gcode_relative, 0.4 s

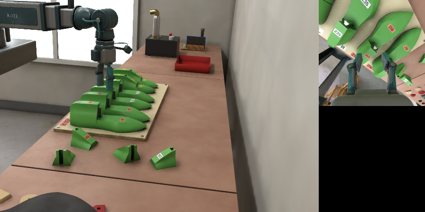R 565 -121 128, 0 0 -100, 73 -68 0, 52. Camera 907 -1310 493, -11 94 -33, 99 14 5

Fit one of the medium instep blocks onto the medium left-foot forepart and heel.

G91 G1 X-4.7 Y-98.2 Z-2.5 A0.3 B0.2 C16.5 S52.2
